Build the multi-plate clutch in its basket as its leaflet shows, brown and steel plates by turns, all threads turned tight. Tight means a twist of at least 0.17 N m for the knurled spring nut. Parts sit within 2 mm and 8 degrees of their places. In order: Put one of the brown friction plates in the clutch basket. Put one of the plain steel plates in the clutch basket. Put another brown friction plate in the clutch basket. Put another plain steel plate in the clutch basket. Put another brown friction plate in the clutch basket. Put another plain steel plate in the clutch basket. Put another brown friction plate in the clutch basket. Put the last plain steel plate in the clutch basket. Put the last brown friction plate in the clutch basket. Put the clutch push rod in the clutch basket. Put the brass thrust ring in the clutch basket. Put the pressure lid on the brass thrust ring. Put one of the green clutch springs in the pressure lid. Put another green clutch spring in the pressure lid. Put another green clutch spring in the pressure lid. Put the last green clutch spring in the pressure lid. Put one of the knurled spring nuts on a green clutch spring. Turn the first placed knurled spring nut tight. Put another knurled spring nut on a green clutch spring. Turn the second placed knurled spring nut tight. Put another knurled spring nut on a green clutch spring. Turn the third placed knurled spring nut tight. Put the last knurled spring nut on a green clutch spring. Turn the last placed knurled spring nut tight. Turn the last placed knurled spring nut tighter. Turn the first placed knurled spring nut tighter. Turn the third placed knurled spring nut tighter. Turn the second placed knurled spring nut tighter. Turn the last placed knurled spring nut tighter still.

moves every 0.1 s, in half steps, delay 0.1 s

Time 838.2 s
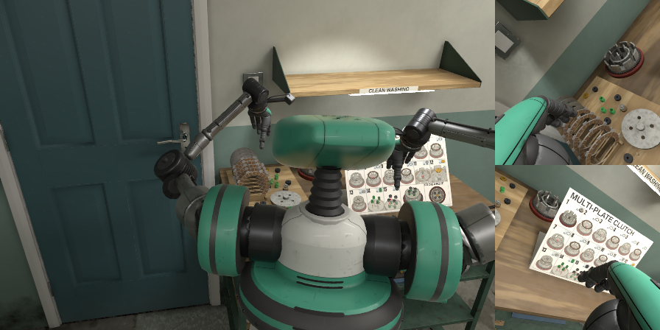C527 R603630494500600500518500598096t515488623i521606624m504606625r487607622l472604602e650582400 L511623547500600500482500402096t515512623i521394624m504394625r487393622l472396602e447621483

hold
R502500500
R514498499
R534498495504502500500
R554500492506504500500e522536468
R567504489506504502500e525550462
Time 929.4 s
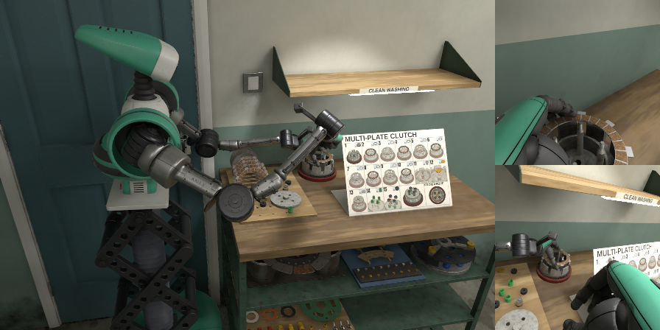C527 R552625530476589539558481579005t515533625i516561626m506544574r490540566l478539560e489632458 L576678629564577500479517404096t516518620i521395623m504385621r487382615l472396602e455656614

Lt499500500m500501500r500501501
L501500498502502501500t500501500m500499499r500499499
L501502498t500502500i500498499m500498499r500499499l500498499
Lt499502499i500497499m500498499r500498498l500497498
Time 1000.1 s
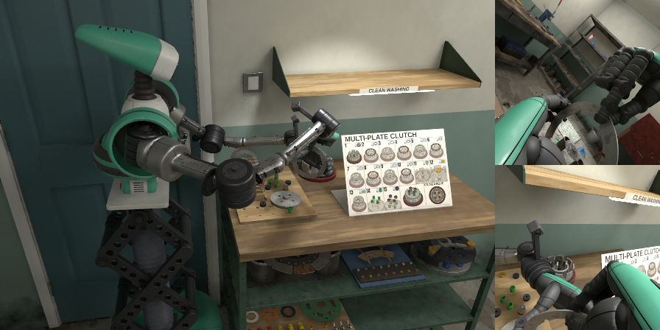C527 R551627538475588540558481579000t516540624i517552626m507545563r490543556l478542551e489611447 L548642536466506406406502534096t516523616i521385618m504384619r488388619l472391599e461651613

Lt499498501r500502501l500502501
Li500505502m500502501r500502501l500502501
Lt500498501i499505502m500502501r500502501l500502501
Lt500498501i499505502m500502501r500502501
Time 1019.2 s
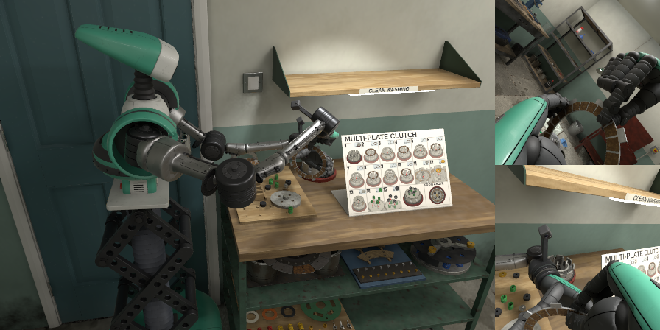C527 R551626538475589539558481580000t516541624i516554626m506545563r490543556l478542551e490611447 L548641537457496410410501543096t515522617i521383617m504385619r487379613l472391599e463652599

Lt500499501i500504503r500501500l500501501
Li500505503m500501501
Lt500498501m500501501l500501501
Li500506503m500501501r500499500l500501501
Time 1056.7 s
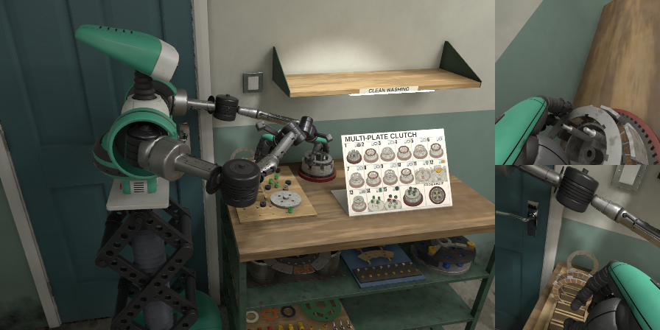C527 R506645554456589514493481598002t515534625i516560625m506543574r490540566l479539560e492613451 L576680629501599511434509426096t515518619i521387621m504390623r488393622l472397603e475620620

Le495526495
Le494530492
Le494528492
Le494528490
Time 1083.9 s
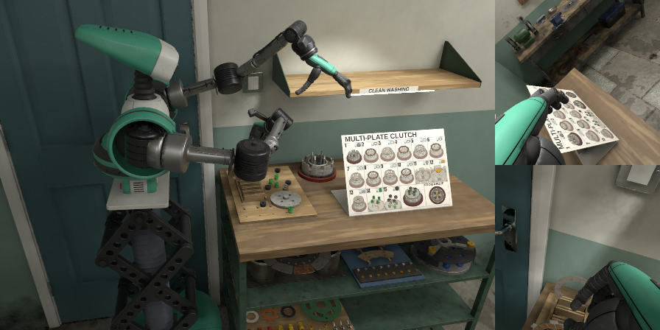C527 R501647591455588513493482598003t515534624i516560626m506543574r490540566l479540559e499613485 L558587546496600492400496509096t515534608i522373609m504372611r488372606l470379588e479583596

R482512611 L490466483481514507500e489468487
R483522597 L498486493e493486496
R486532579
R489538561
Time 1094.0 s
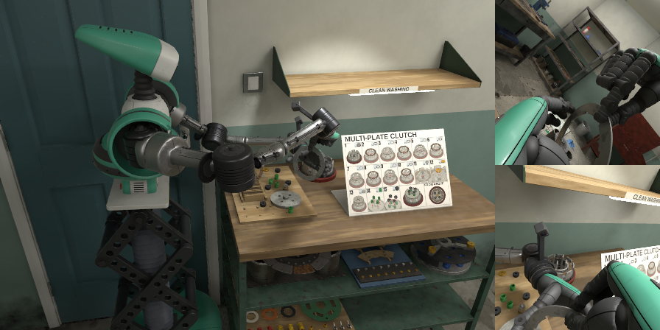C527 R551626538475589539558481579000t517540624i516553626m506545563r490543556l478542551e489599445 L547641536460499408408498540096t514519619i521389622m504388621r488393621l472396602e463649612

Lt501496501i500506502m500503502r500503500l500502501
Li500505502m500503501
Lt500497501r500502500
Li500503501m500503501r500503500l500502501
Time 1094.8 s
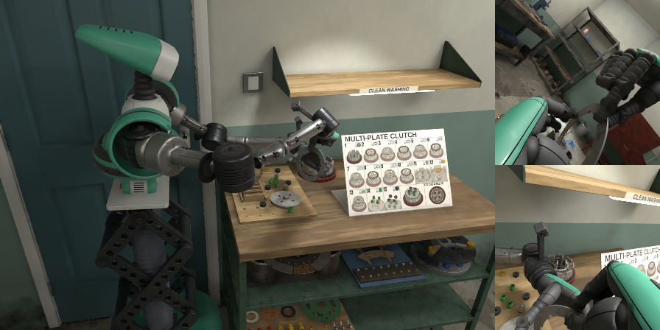C527 R551627538475589539558481579000t517540624i516553626m506545563r490543556l478542551e488599445 L547641536460499408408499540096t514515621i521398626m504393624r488399621l472400604e463649612

Lt500502499i500495498m500498499r499498499l500499500
Lt500508497i500484493m500491495r499488495l499490494
Lt501515491i500479488m500488492r500479490l499484489
Lt499514491i500478486m500486490r500478488l499483486
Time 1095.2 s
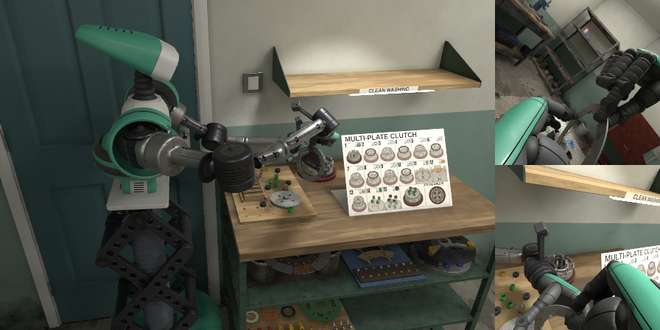C527 R551627538475589539558481579000t517540624i516553626m506545563r490543556l478542551e488599445 L547641536460499408408499540096t515518620i521396625m504390623r487395620l472396603e463649612

Lt498508493i500485488m500488491
Lt500504496i500493493l500495495
Li500498498m500497498l499496496
Lt501501499
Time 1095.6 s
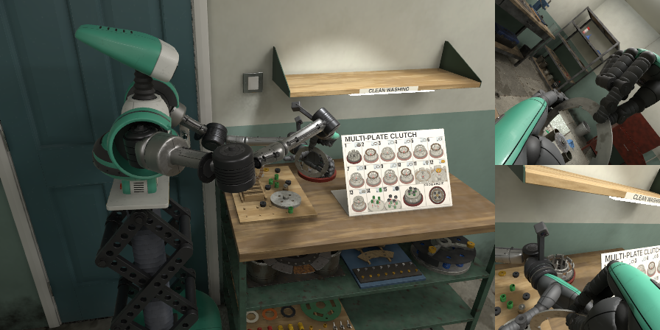C527 R551627538475589539558481579000t515541624i516553626m506545563r490543556l478542551e489599445 L547641536460499408408499540096t514532611i521373610m504374612r487374608l471380589e463649612

hold
Ll500499499
hold
L499500502
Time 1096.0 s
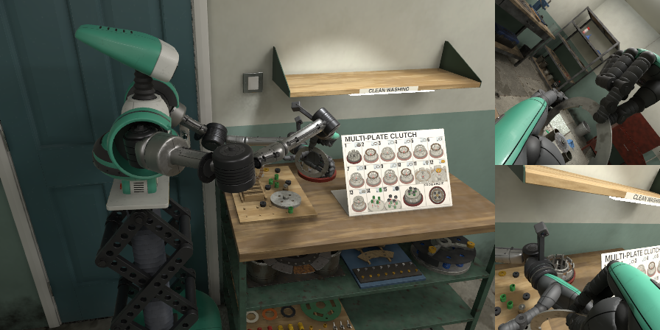C527 R551627538475589539558481580000t515541624i516553626m506545563r490543556l478542551e489599445 L547641536460499408408499540096t515533610i521373610m504373611r487373608l470378587e463649612

L504500514
L511500528
L515498535
L512500530
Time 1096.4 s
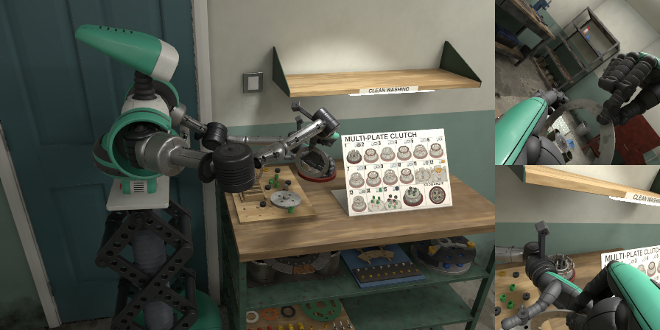C527 R551627538475589539558481580000t515541624i516553626m506545563r490543556l478542551e489599445 L548641538460499408408498540096t515534609i521373610m504373611r487373608l470378587e464648613

L509500521
hold
hold
hold
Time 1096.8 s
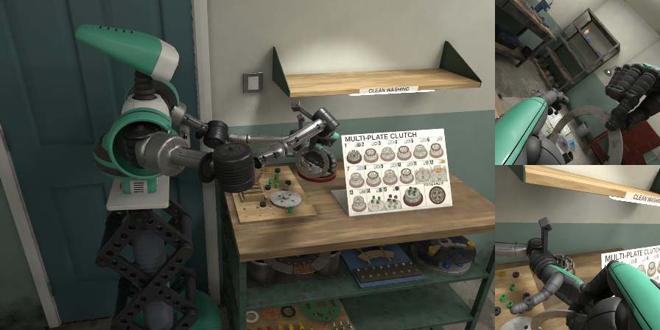C527 R551627538475589539558481580000t515541624i516553626m506545563r490543556l478542551e489599445 L551641543460499408408499540096t515534609i521373610m504373611r487373608l470378587e465646613

hold
Rt502511496i502488495 L502498494495498495500
L504498487495496488500
L499500475495496488500
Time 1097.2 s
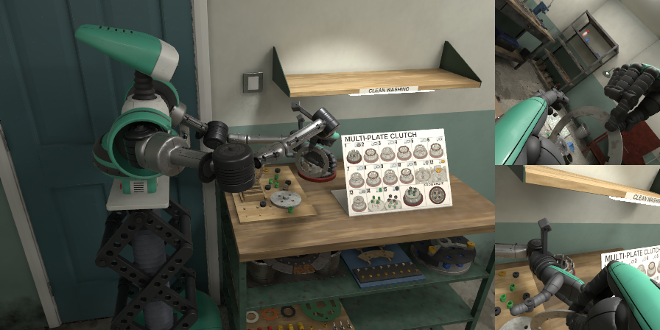C527 R551627538475589539558481580000t515541624i516552626m506545563r490543556l478542551e489599445 L551641542461499408408502539096t515534609i521373610m504373611r487373608l470378587e465647613

L490500468496498491500
L488500470
L489500478
L493500488
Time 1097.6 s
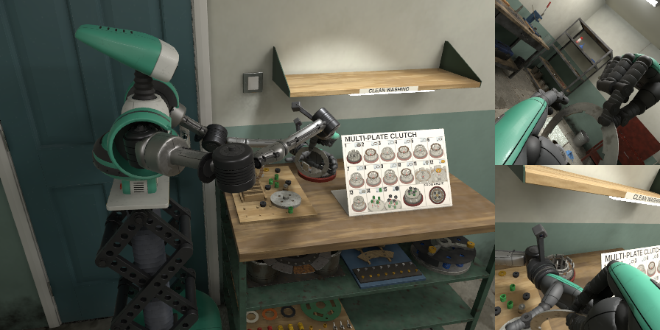C527 R551627538475589539558481579000t515541624i516552625m506545563r490543556l478542551e489599445 L549641536462499407408507538096t515534609i521373610m504373611r487373608l470378587e464649610

hold
hold
L500498500
Lt500497503i500503503m500503503r500502502l501503503
Lt500491507i500509507m500508507r500508506l502508508
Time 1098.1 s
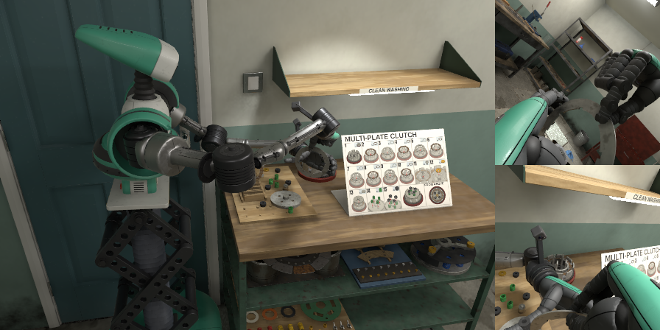C527 R551627538475589539558481580000t515541624i516552625m506545563r490543556l478542551e489599445 L549641535462499407408507538096t515534609i521373610m504373611r487373608l470378587e463650609

Lt500487508i500513509m500512509r500512509l501510510
Lt500495504i500506504m500513508r500512508l501510508
Lt500503497i500500499m500498498r500503502l500502502
Lt500503498i500500499m500495496
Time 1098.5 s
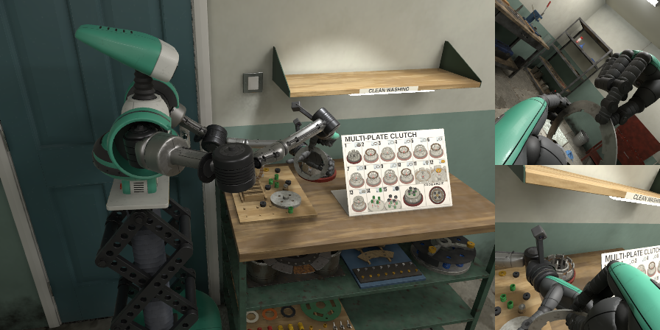C527 R551627538475589539558481580000t515541624i516553625m506545563r490543556l478542551e489599445 L549641535462499407408507538096t515524616i521382617m504385621r487385617l472388597e463650609

Lt500500499i500502501m500497497r500498499
Rt503511496 Lt500496502i500504502r500502502l500502502
Lm500502501
Lt500497502i500503502m500502502r500503502l500503502
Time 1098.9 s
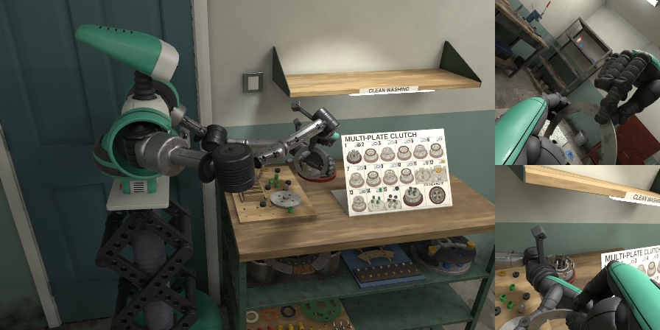C527 R551627538475589539558481580000t515541624i516553625m506545563r490543556l478542551e489599445 L549641535462499407408507538096t515526615i521383617m504382617r487384617l472388596e463650609

Lt500497501m500502502r500502501
Lt500497501i500503502m500502501r500503501l500502501
Lt500497501i500504502m500503501r500503501l500502502
Lm500502501
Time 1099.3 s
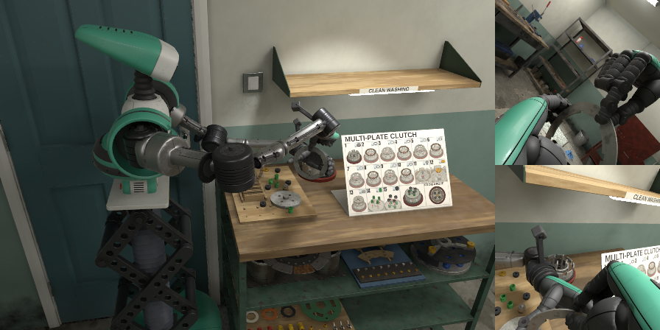C527 R551627538475589539558481580000t516541624i516553625m506545563r490543556l478542551e489599445 L549641535462499407408507538096t515522617i521385618m504384619r487387619l472391599e463650609

Li500504502m500502501r500502501l500502501
Lt499499501m500502501l500502501
Lt499498501
Li501504502m500501501r500501501
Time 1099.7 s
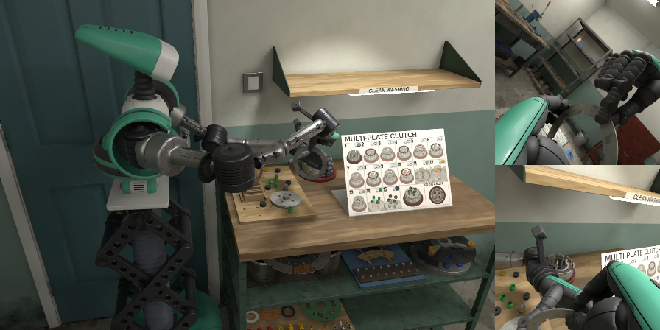C527 R551627538475589539558481580000t516541624i516553625m506545563r490543556l478542551e489599445 L549641535462499407408507538096t515520618i520387619m504388621r487391620l472394601e463650609

Lt500498501m500501501r500501501l500501501
hold
Lt501498501i499505503
hold
hold
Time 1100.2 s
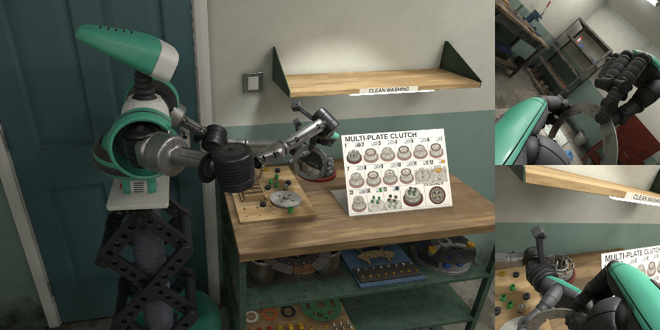C527 R551627538475589539558481580000t516541624i516553625m506545563r490543556l478542551e489599445 L549641535462499407408507538096t515519618i521386620m504389622r487392621l472395602e463650609

hold
Lt500497501i500507502m500501500r500501500
Lt500495502m500502501
Li500507502
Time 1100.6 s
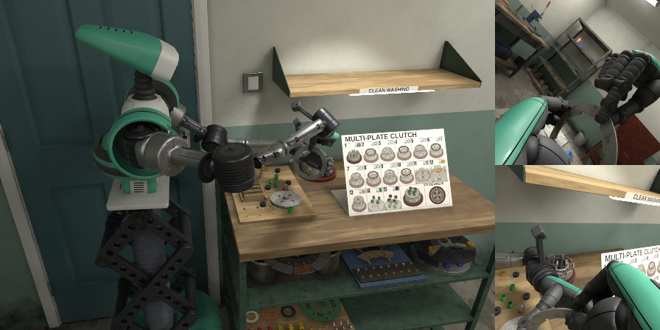C527 R551627538475589539558481580000t516541624i516553625m506545563r490543556l478542551e489599445 L549641535462499407408507538096t515519619i521386620m504389622r487392621l472395602e463650609

Lt500495502i499507503
Li499508503
Lt500496501r500501500
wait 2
Rt501505498i501494498
Rt500499500i500499500
Ri500501500 Lt499498501i499507503
Rt500499500i500501500
Rt501498500i500502500
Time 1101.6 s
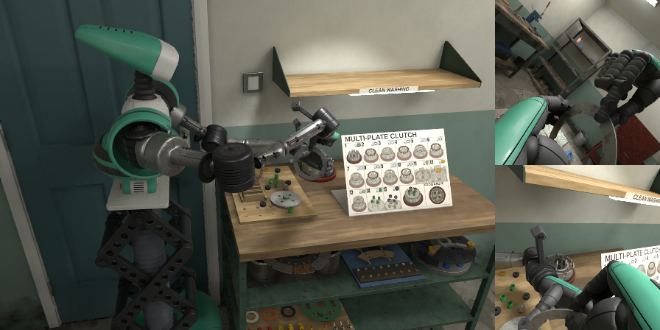C527 R551626538475589539558481580000t515539624i516554626m506545563r490543556l478542551e489599445 L549641535462499407408507538096t515518619i521386620m504389622r487392621l472395602e463650609

Rt501498500i500503500
Rt500494500i499506500m500500502r500499504l500499503
Rm500499507r500499503
Rm500500505r500498506l501498506
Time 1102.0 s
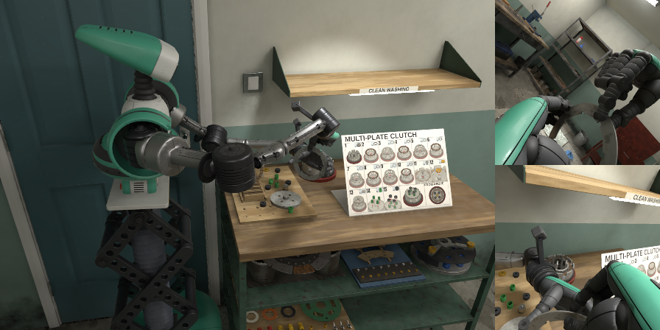C527 R551626538475589539558481580002t516534624i516558626m506544565r490542558l478541552e489599445 L549641535462499407408507538096t515518619i521386620m504389622r487392621l472395602e463650609

Rm500500502r500499504l501500503 Lm501502501r501502501
Rt500501500m500500502l500500503
Rt500501500m500501503r500500502l500500502
Rm500501503r500500502 Lr501503501
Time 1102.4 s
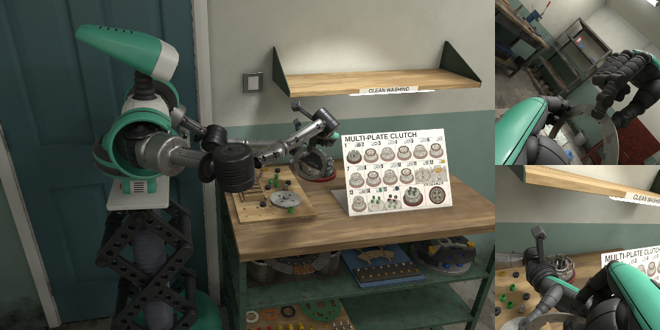C527 R551627538475589539558481580004t515533624i515561626m507544570r490541562l478540557e489599445 L549641535462499407408507538096t515518619i521386620m504389623r488393621l472395602e463650609

Rm500500502r500500502
Rm500500502r500500502l501500501
R499494502
R499484502m500500501
R497468503m500499501l500499501
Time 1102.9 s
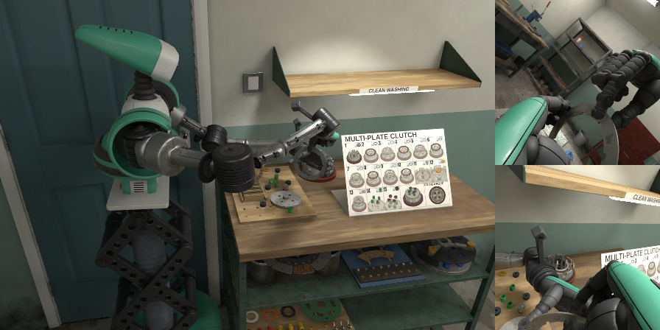C527 R551626538475589539558481579004t515533624i515561626m507545573r490541565l479540559e489599445 L549641535462499407408507538096t515518619i521386620m504389623r488393621l472395602e463650609

R492452500500498500500
R476450489500492500500 L501500504i499506502r500503501
R452464470500484500500r500500501 L506500514
R431484450500476500500e471502457 L515502529
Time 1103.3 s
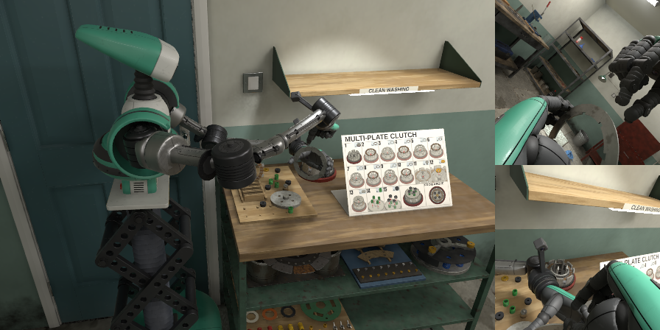C527 R549618538474589538556481581004t515533624i515561626m507544574r490541565l478539560e488597445 L549642536462499407408507538096t515518619i521386620m504389623r488393621l472395602e463650609

R416496435499470502500e459506447 L523504544e517476507
R410504436499466502500e456508448 L528508556504500501500
R411508446499466502500 L531512560510498501500
R419526478499468502500 L525532551524498504500
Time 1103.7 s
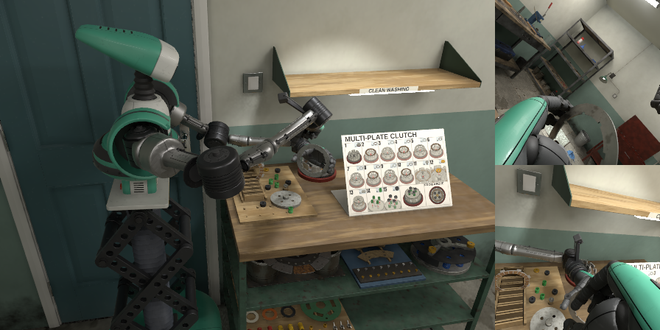C527 R533616526468589533539481590004t515533624i515561626m507544574r490541566l478539560e480598434 L554642544462500407408507538096t515518619i521386620m504389623r487393621l472395602e466645611

R435542517499470502500 L521550537540496507500
R448556554499472502500 L517562528556492509500
R458564578499474502500 L515572521564492509500
R459568586500474500500e543518547 L513574514568492511500i499505502m500503500
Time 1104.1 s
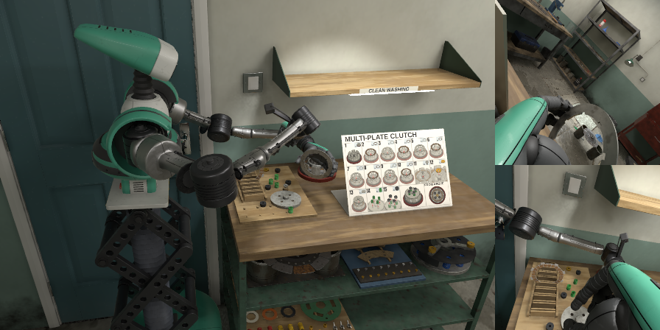C527 R518624527461589525519482596004t515533624i515561626m507544574r490541566l478539560e479601433 L558653552465522409406493535096t515518619i521386620m504389623r487393621l472395602e469639614

R459568588502474501500e543518554 L511576511570492511500
R460564582502478501500 L511574511570490509500
R465556575500480500500 L512564516569490507500
R474546557500484500500 L515544527566486502500
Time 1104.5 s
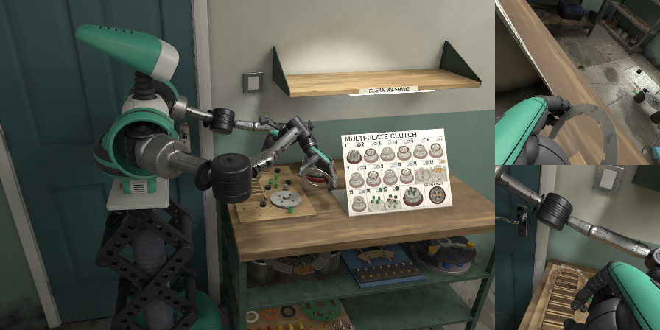C527 R510638545457589517501481598004t515533624i515561626m507544574r490541566l478539560e488606444 L561670556466560428406471520096t515518619i520386620m504390623r487393621l472395602e472632616

R484526535 L521510543564480493500
R491512516501496498500 L525478561563474484500e506448531
R496502505501498498500 L524456569560472477500
L525448575559472475500
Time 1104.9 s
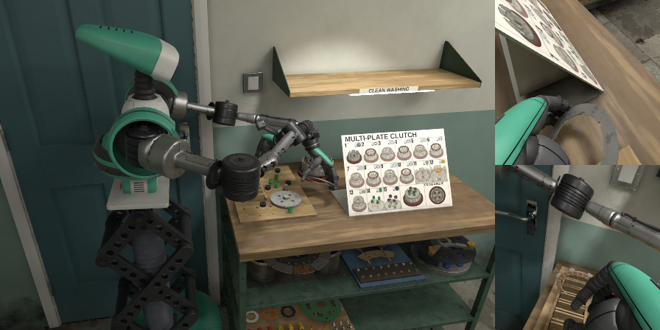C527 R506645554456589514493482598004t515533624i515561626m507544574r490541566l478539560e492609451 L566676566477588458405471492096t515518619i520386620m504390623r487393621l472395602e475624618

L527448574557472474500
L527450574556470476500
L527452576556470478500
L523466583545470481500
